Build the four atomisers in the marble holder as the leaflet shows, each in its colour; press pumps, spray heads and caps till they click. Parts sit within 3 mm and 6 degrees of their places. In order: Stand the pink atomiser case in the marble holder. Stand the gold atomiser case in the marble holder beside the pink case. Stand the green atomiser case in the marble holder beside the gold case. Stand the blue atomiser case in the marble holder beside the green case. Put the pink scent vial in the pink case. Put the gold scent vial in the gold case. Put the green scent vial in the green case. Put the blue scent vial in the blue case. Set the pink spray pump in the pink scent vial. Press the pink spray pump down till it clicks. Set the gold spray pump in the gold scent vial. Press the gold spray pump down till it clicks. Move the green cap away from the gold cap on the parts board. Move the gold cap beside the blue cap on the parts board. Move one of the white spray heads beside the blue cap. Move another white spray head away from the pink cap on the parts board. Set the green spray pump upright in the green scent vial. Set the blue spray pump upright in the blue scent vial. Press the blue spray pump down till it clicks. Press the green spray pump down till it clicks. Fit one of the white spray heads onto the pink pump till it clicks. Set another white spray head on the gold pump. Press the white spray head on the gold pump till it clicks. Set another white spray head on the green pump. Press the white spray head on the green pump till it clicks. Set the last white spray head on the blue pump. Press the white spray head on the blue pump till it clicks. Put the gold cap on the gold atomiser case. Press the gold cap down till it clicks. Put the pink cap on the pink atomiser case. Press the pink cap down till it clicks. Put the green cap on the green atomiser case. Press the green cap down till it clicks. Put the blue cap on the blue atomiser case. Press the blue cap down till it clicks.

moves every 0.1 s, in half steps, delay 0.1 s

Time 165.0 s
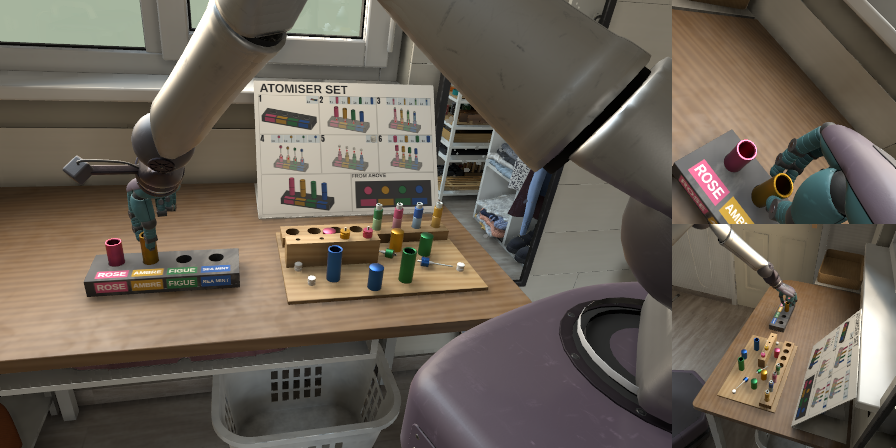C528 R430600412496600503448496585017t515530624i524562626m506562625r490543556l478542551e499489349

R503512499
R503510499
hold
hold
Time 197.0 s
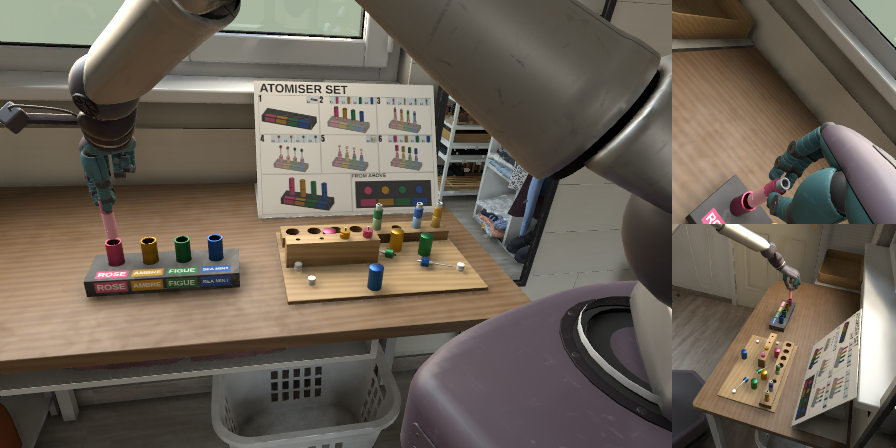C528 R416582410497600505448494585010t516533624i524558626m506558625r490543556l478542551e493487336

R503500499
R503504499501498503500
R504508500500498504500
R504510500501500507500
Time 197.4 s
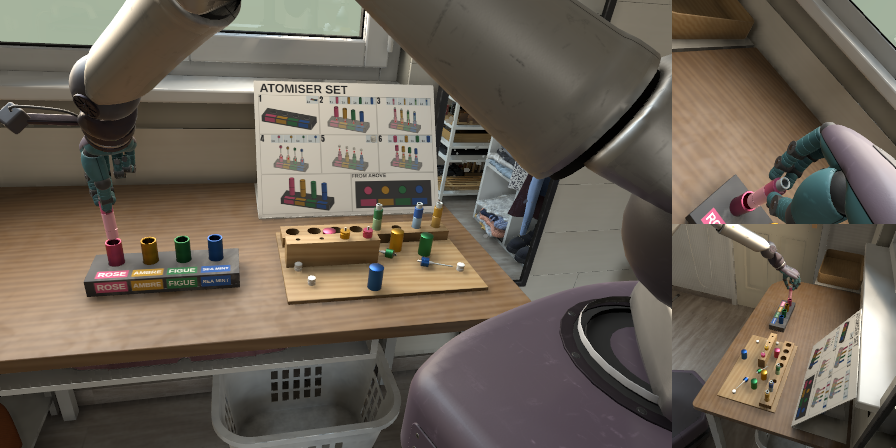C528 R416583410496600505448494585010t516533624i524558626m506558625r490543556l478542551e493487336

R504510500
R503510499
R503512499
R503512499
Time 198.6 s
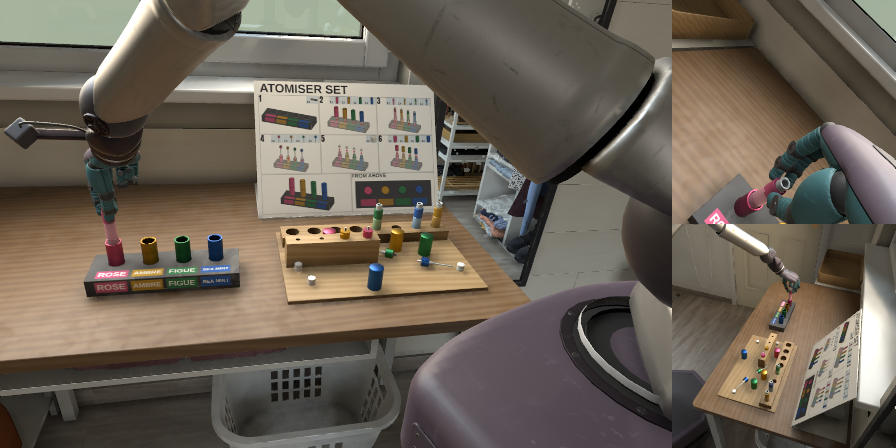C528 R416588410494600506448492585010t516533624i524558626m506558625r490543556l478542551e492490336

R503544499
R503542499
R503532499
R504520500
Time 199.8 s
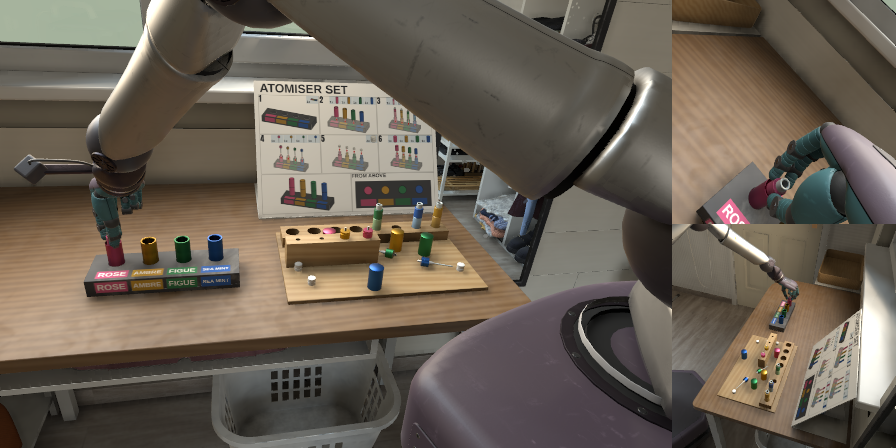C528 R417598410494600506448492585012t515532624i525559626m506558625r490543556l478542551e489496336

R512460503t500490500i499512499m500512500r500498504l501499504
R542448514500506500500t499494501i499509500m500509501r500499503l500499503
R578450527500510500500i499505500r500498507l501498506
R607460536498514499500m500501500r500499504l500500503
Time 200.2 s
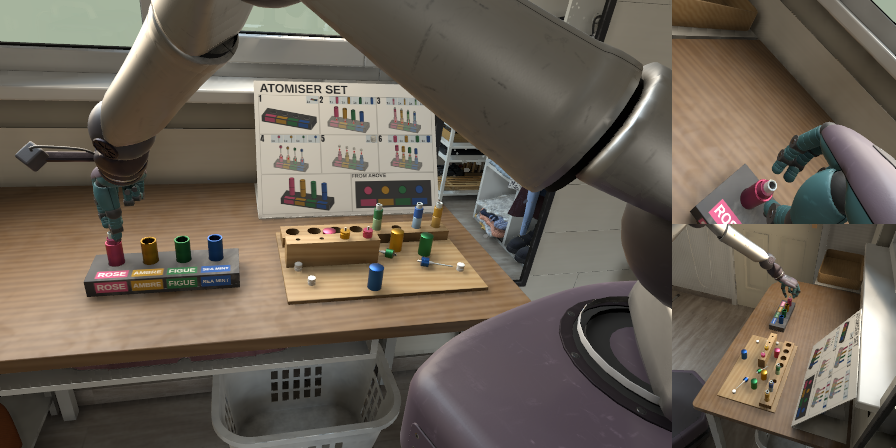C528 R421592411494600506450492586031t515523624i524570625m506569625r490542559l478540554e492488336

R618468538498514499500t500501500r500500504l500500503
R622476540498516499500r500500502l500500502
R624480541500516500500r500500502
R624482541500518500500r500500502
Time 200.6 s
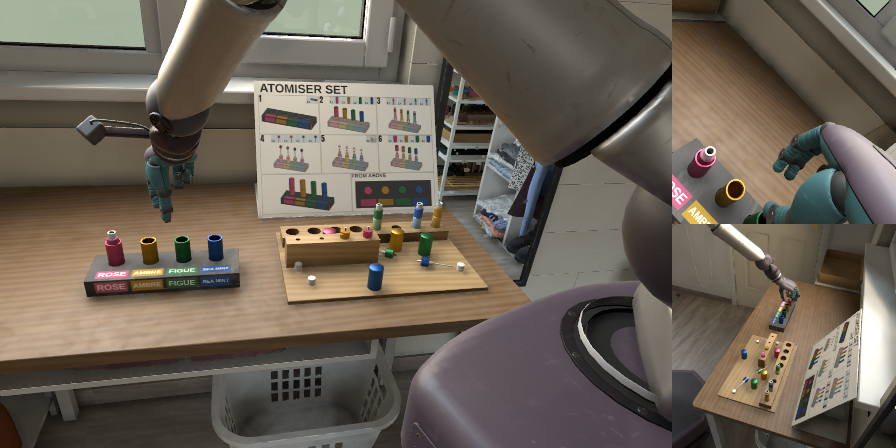C528 R442586418495600505458493591030t515524625i523569626m506569625r490541564l478540558e500479338

R624484541501518498500r500500502l501500501
R624486541501520498500r500499501
R624488541501520498500r500499501
R626490542498520499500l500499501
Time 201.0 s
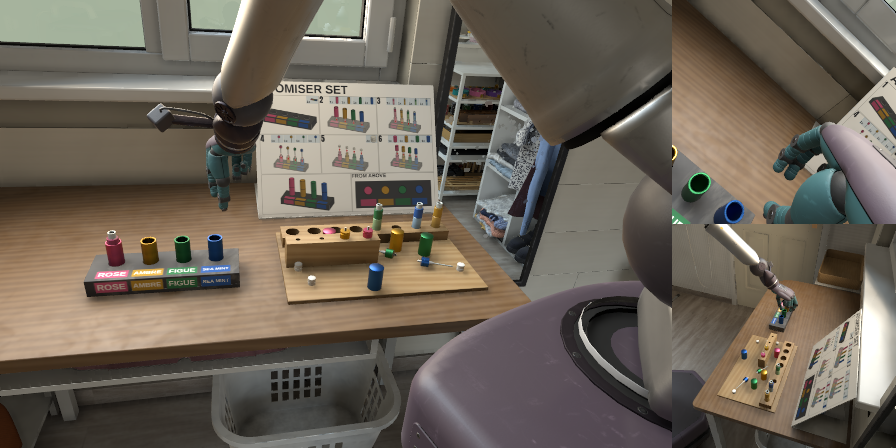C528 R464584426496600506469493595030t515524625i523569626m506569625r490541566l479540559e506473340

R626490542498520499500
R626492542498520499500
R624494541501520498500
R624494541500520500500
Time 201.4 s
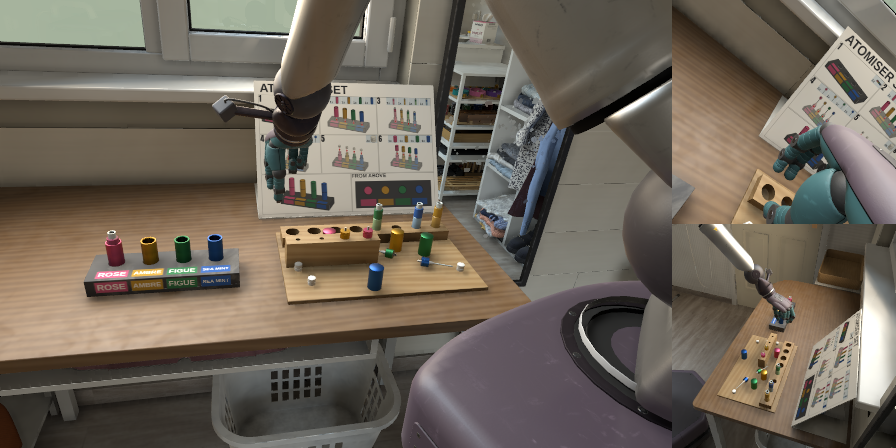C528 R486582434497600506481494598030t515524625i523569626m506569625r490540566l478539560e514469346

R624496541500522500500
R626496542500522500500
R624496541501520498500
R624498541501520498500
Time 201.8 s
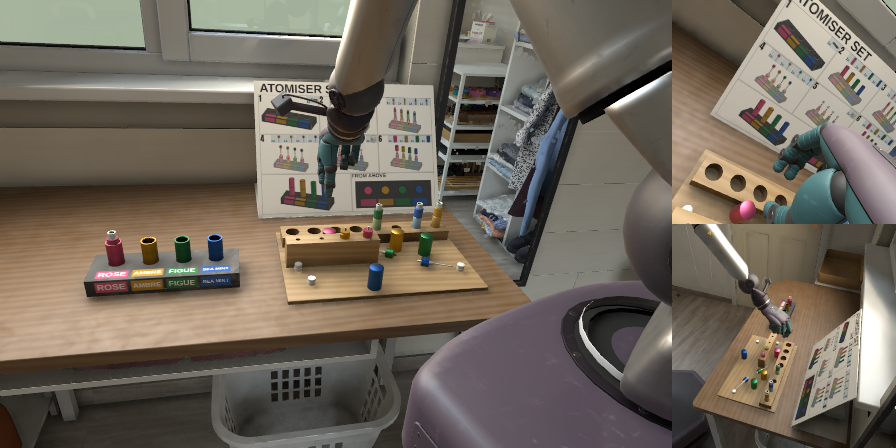C528 R509582441498600506494494600030t515524625i523569626m506569625r490540566l478539560e522467352

R625500539499518497500
R624502541498518499500
R626502542500518500500
R624506541500518500500
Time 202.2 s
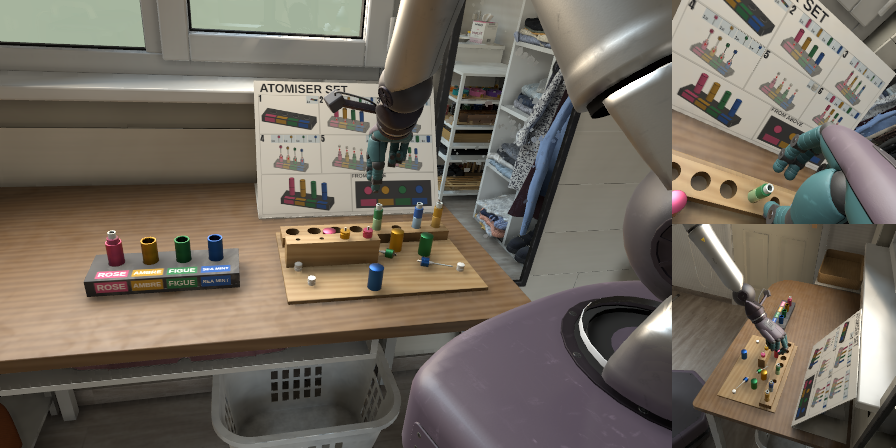C528 R531582449500600506506494600030t515524625i523569626m506569625r490540566l478539560e533467360

R624508541500516500500
R618514538501514498500
R609520536501514498500
R579528524500510500500
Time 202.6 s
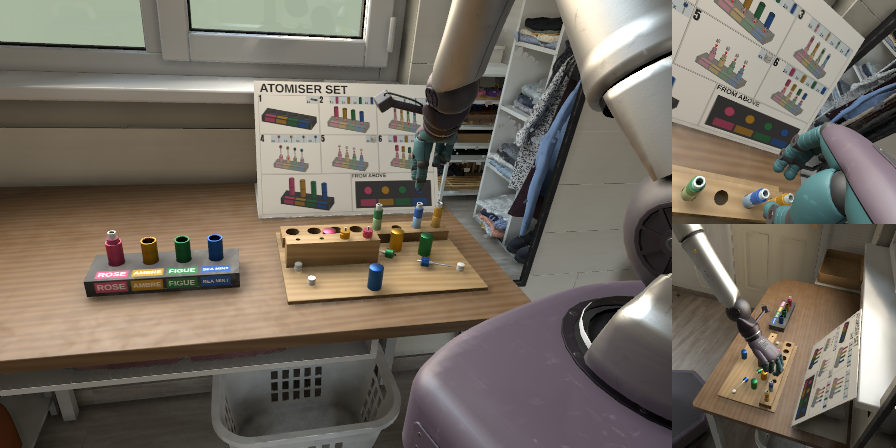C528 R553584457501600506516494599030t515524625i523569626m506569625r490540566l478539560e545469368

R548532514500506500500
R522524505
hold
hold
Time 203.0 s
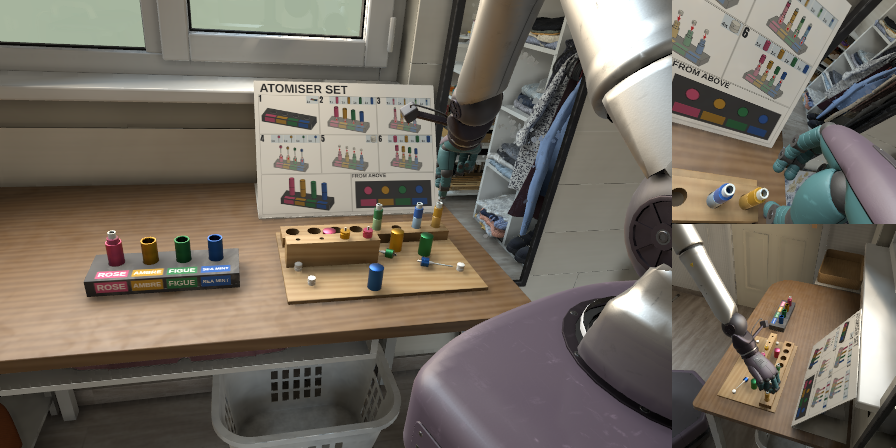C528 R561589459501600505519494598030t515524625i523569626m506569625r490540566l478539560e548473372

hold
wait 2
R499498497
R497500497
hold
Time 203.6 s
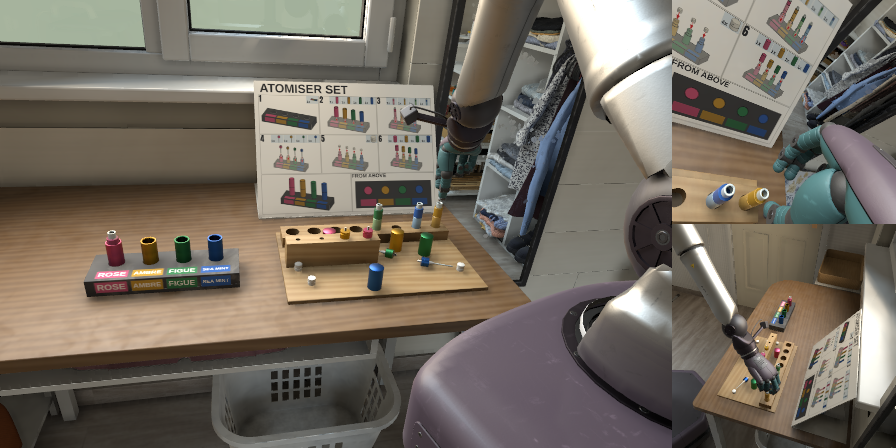C528 R561589459501600506519494598030t515524625i523569626m506569625r490540566l478539560e548473372

hold
hold
R503512499502502501500
R504526500
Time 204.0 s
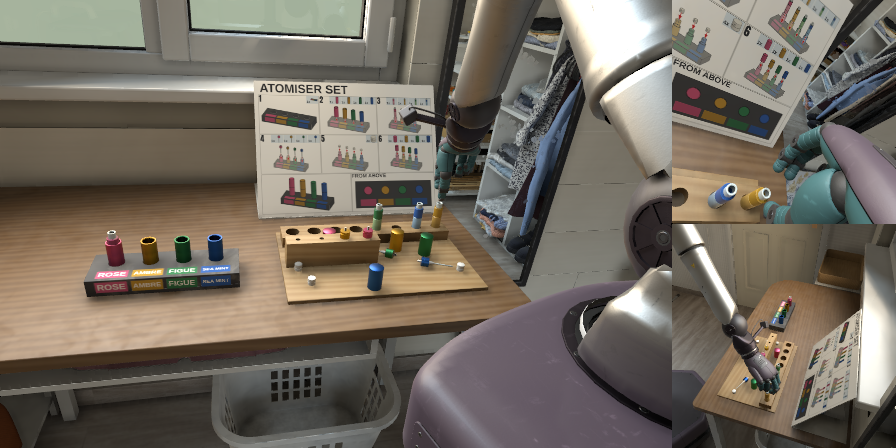C528 R561590459501600506520494598030t515524625i523569626m506569625r490540566l478539560e547473372

R504542500
R503546499
R501540498
R501530498
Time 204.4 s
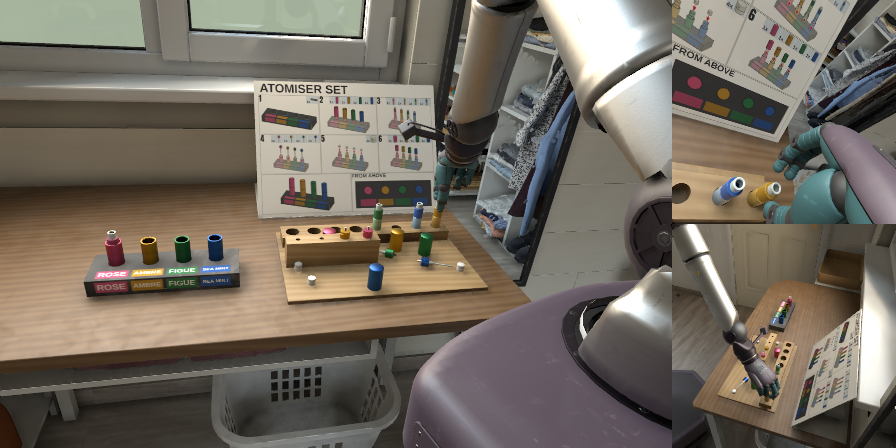C528 R561598459501600506520494598030t515524625i523569626m506569625r490540566l478539560e545479376

hold
R501506498
hold
hold
Rt500513500i500488500m500489500
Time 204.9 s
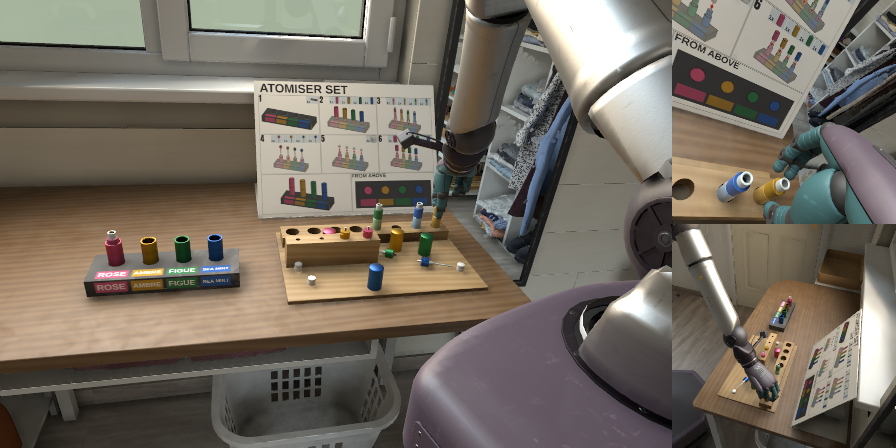C528 R561600459501600506520494598030t515524625i523569626m506569625r490540566l478539560e545480377

hold
Rt500506500i500494500m500495500
Rt500506498i500497499m500498499r500500499l500500499
Rt501512496i499494498m500496498r500500497l501500497
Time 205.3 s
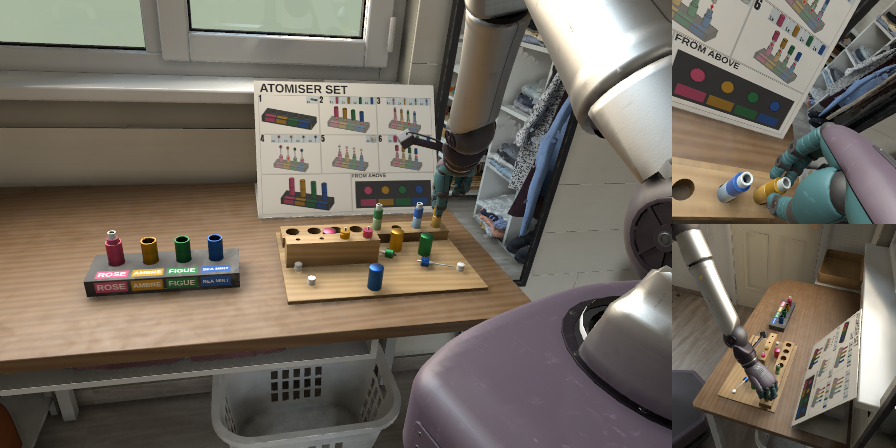C528 R561600459501600506520494598013t515533625i524561626m506561625r490540566l478539560e545480377

Rt502518494i498491497m500492497
R501486498t502516495r500500497l501501497
R501464498i498490497m499492497r500500497l501501497
R501432498t502516494i499490496r500500497
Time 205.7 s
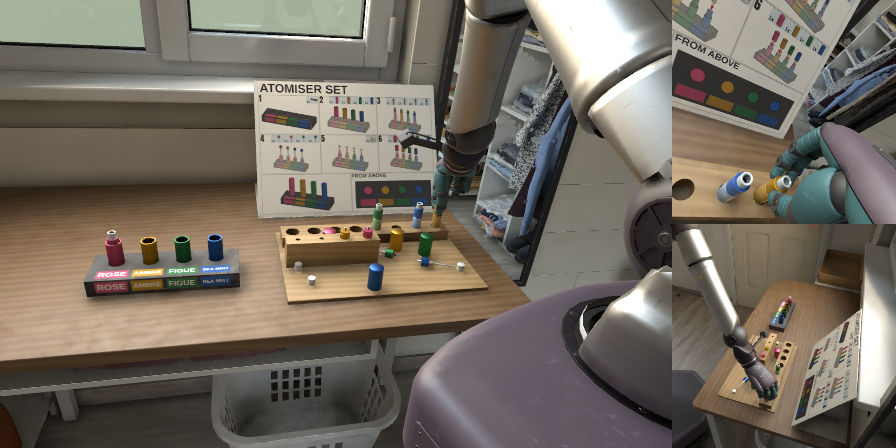C528 R561599459501600506520494598010t515535624i523560626m506560625r490540563l479539556e545479376

R499404497500498500500r500500497l500500498
R480392491500494500500r500500497l500500498
R450396480500490500500
R418416469500486500500r500501498l500501498
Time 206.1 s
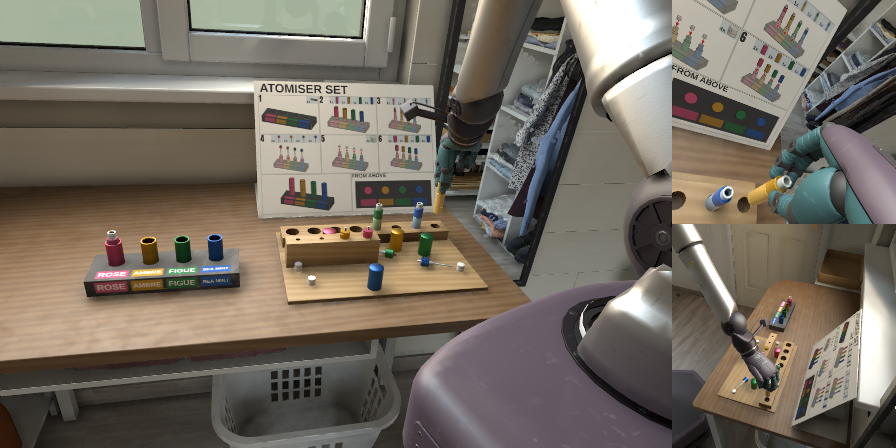C528 R560582459501600507518493598008t515536624i525560625m505559625r490540559l479540554e548467366

R395438461500484500500e473458442
R386456457500482500500e463470449
R382470455500482500500r499501499l500501499
R380478454499482502500
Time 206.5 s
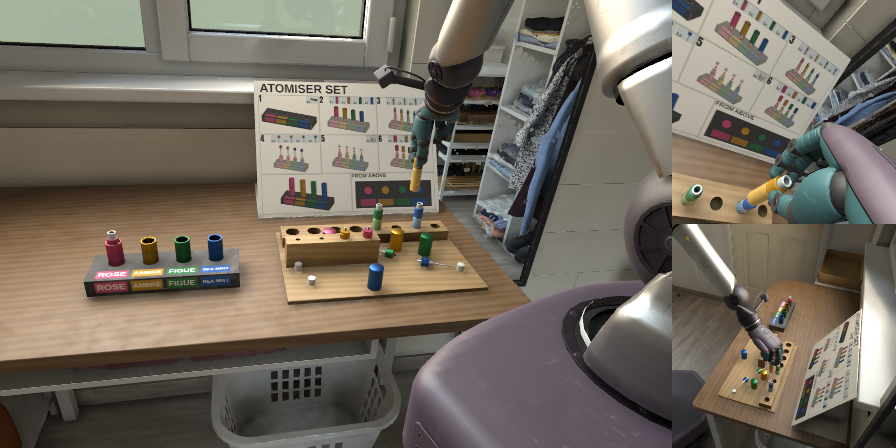C528 R541572452501600507508493599008t515536624i525560625m505559625r490541558l479541552e542460356

R378484454499480502500
R378488455500480500500t502515495i497490497r500501499
R378492454498478499500
R378494454500478500500
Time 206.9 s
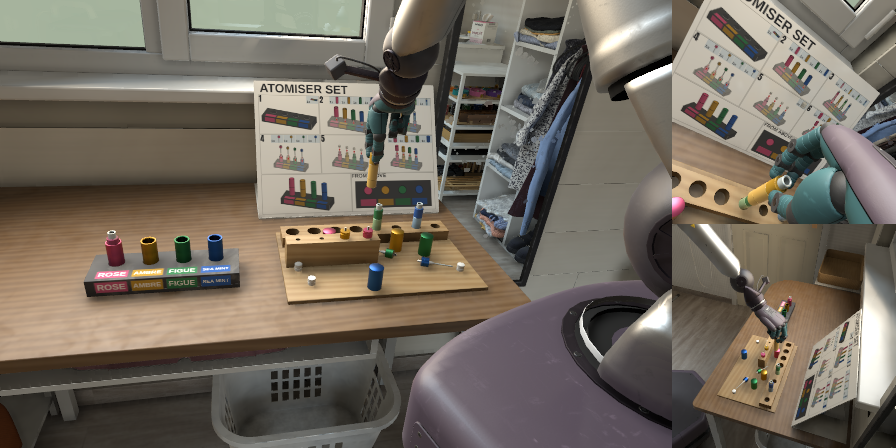C528 R518569444500600507496493600009t515536624i524560625m505559625r490542557l478541551e533459349

R378496454500478500500
R378500454500478500500
R378502455499478502500
R379504456499478502500
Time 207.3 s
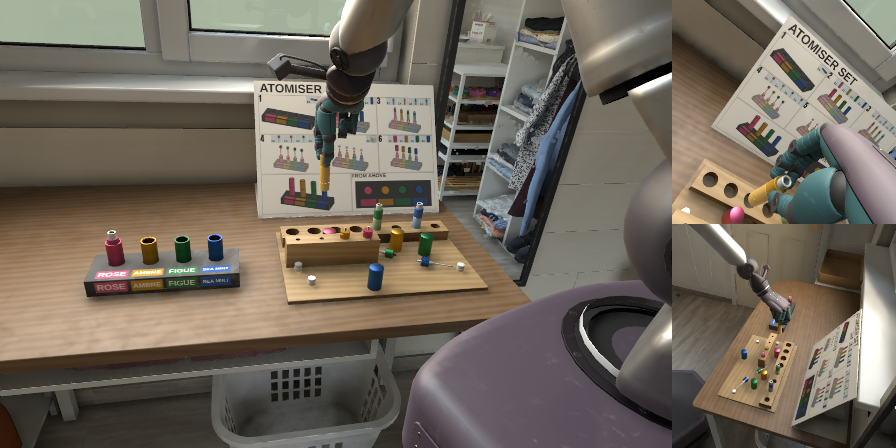C528 R496569436499600506482494598009t515536624i523560626m505559625r490542556l478541551e525460343

R379506456499478502500
R378508454500478500500
R378510454500480500500
R380510454502480501500
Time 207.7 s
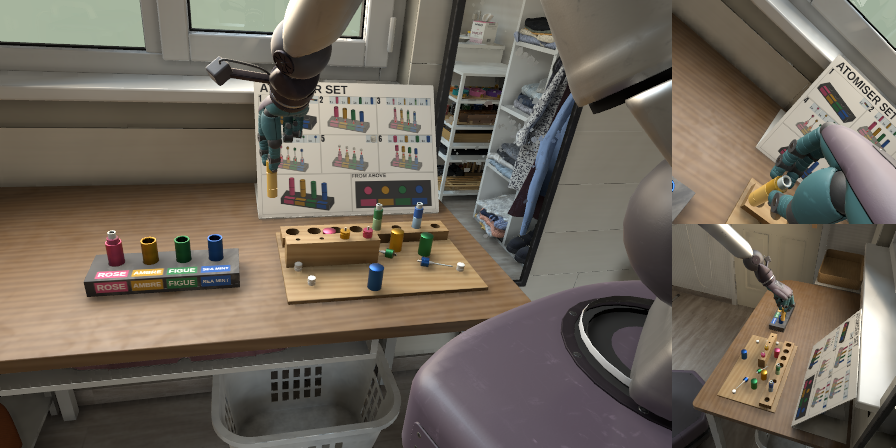C528 R473570428498600506469494595009t515536624i523560626m505559625r490542556l478541551e517463340

R379514456502480501500
R379518456499480502500
R380520454499482502500e458538501
R386524457499484502500
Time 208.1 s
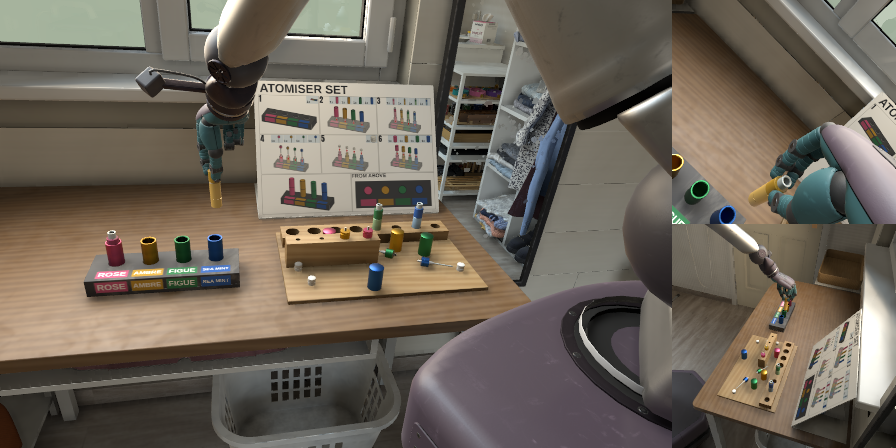C528 R451573420497600506457494590009t515536624i523560626m505559625r490542556l478541551e509469339

R391530459500484500500
R410536465500486500500
R442540477
R472532488501496503500
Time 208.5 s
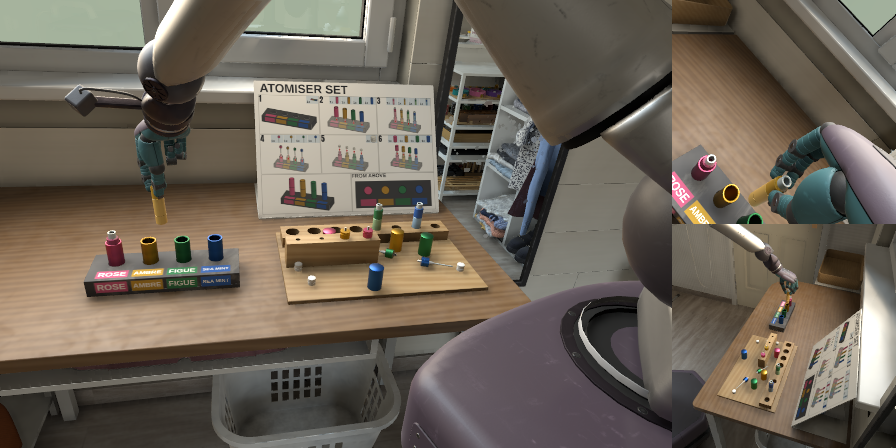C528 R432579413497600505449494586009t515536624i523560626m505559625r490542556l478541551e501477339

hold
hold
R504500500
hold
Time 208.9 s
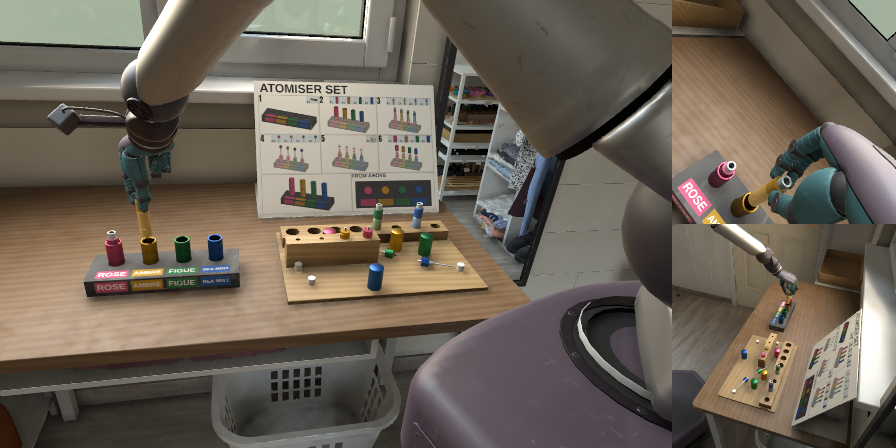C528 R429582412496600505448493585009t515536624i523560626m505559625r490542556l478541551e500479339

Rt501515495i498489496m501494497r500501499
hold
hold
R504496500
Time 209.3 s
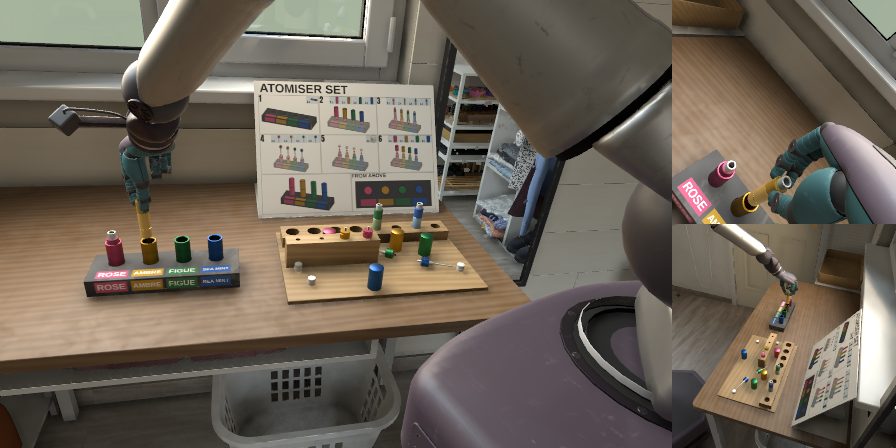C528 R429583412496600505448493585009t515535624i523560626m506559625r490543556l478541551e500479339

hold
hold
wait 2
R504502500
R505506498
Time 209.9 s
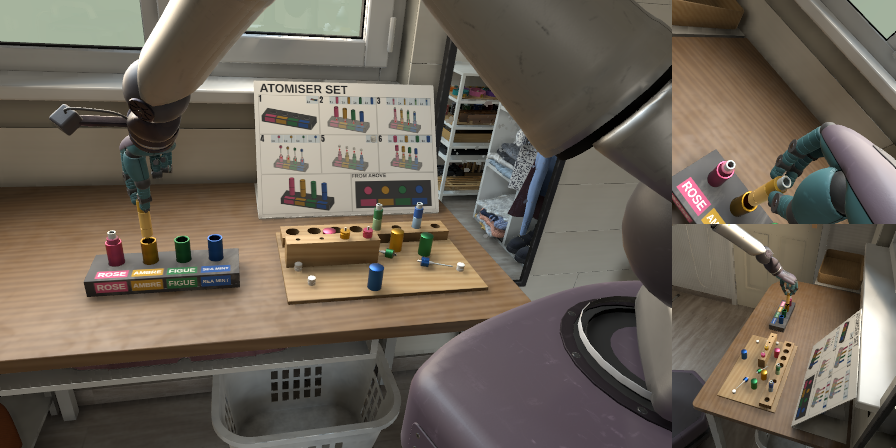C528 R430583412496600505448493585009t515535624i523560625m506559624r490543556l478541551e500479339

R505512498502500501500
R503512497
R503512499
R503510499
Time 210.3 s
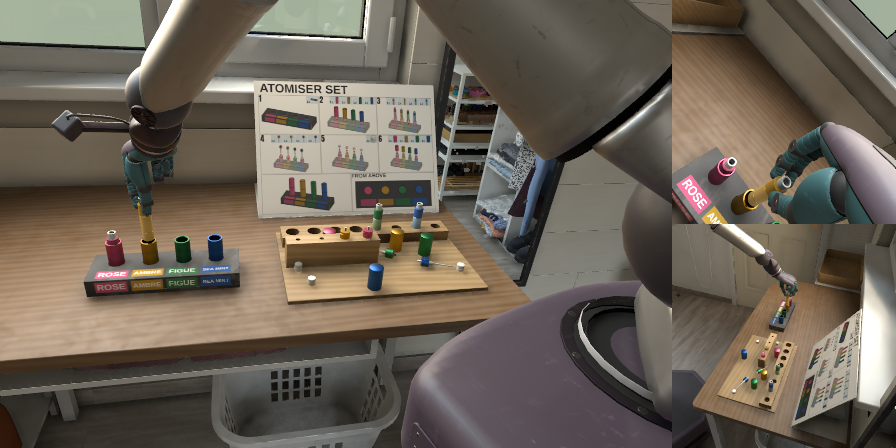C528 R430585412496600506448493585009t515535624i523560625m506559624r490543556l478541551e499480338

R503510499
hold
hold
hold
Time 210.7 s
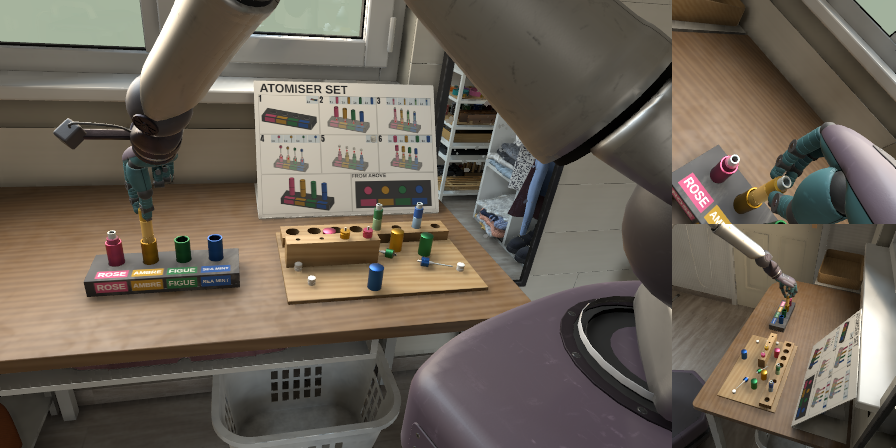C528 R430587412496600506448493585009t515535624i523560625m506559625r490543556l478541551e498481338

R503512499
R503528499499500502500
R503544499
R503546499
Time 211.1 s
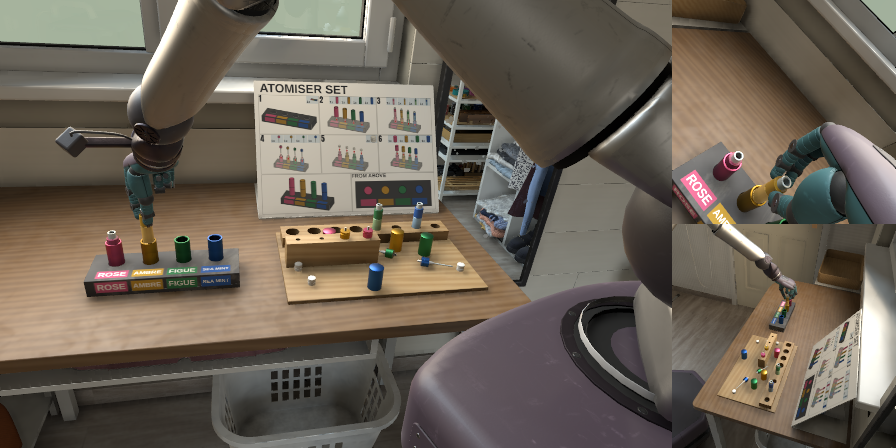C528 R430591412495600506448493585009t515535624i523560625m506559625r490543556l478541551e496484338

R503542499
R503532499
R502520501
R503510499
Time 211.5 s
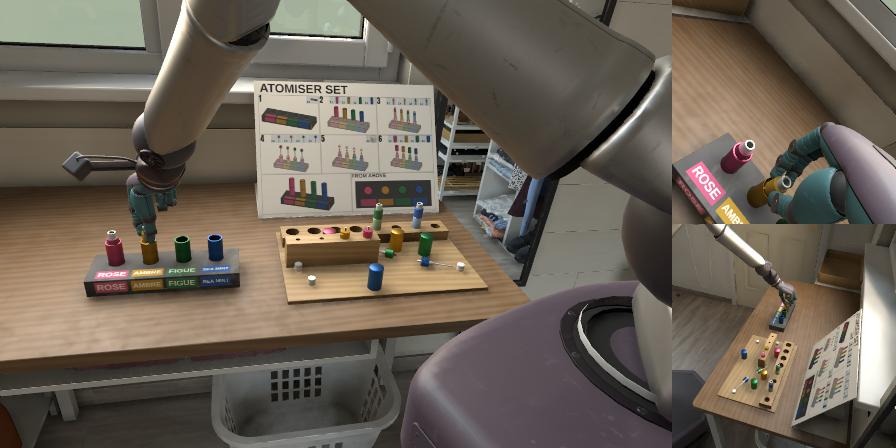C528 R430598412495600506448493585009t515535624i523560625m506559625r490543556l478541551e493489338

R503504499
hold
hold
R503500499t501508498i499495498m500497499
Rt501500500i500500501m500500501
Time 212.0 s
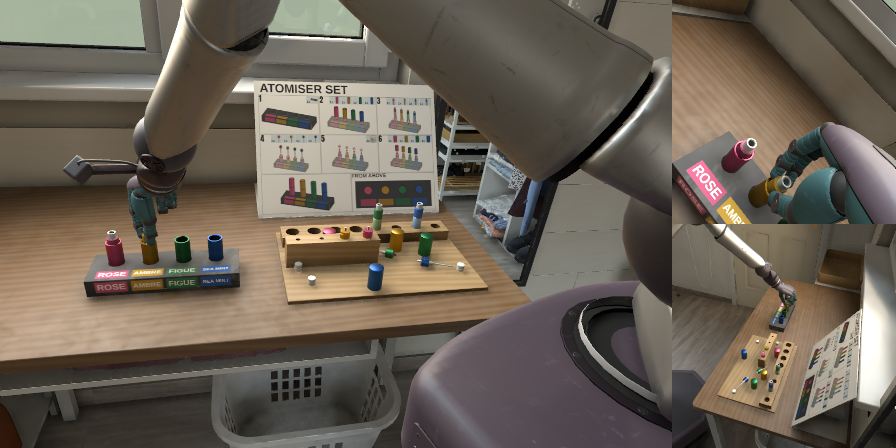C528 R430598412495600506448492585009t515535624i523560625m506559624r490543556l478541551e493489338

R503498499t500498500i500502500m500502500
R503494499t500496500i500504500m500505500
R503478499t499491500i500509499m500511500r500499502l500499502
R510454502500502500500t500490499i500509499m500511500r500497503l500499504
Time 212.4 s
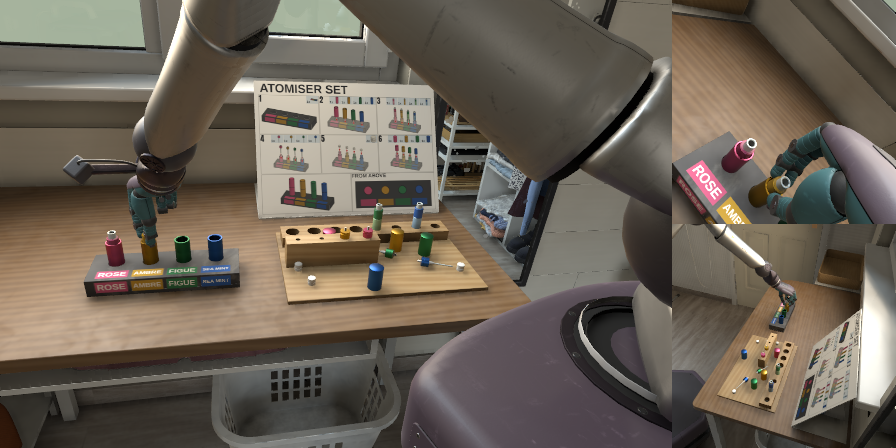C528 R430598412495600506448493585016t515532624i524563626m506562624r490543556l478541551e494488338

R537436514500506500500t500494500i500505500m500506501r500498506l500499503
R569428528500510500500m500501501r500499504l501499505
R599438539500512500500l501499504
R613452545500514500500m500499500r500501504l501499504
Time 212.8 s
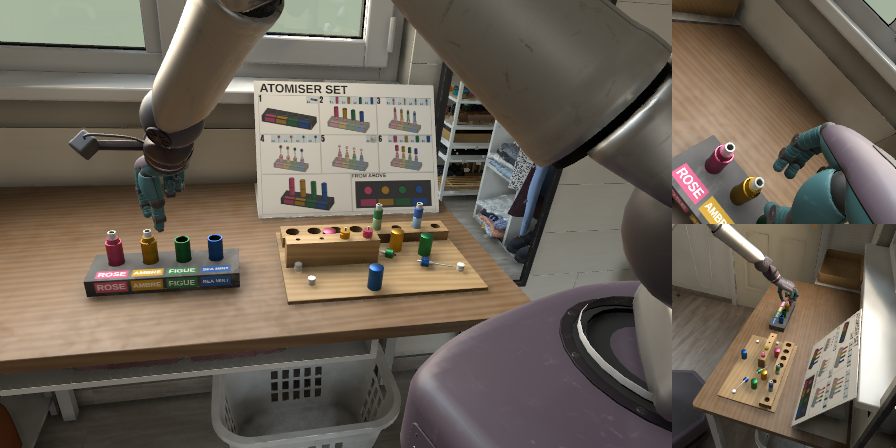C528 R438587415495600506452492587031t515524624i524570626m506570626r490540561l478540556e501478339

R623466549498516499500l500500502
R624476550498518499500r500500502
R626482551498518499500r500500502l500500501
R627486549501518498500r500499501
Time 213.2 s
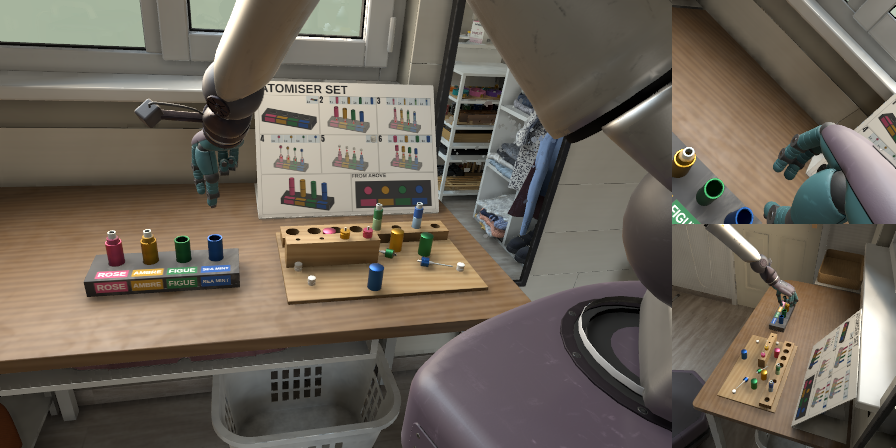C528 R459581424496600506461493592030t515524624i524570626m506569625r490541565l478539559e510470343

R629490550501518498500
R626494551501518498500
R628496551498518499500
R626498551500518500500
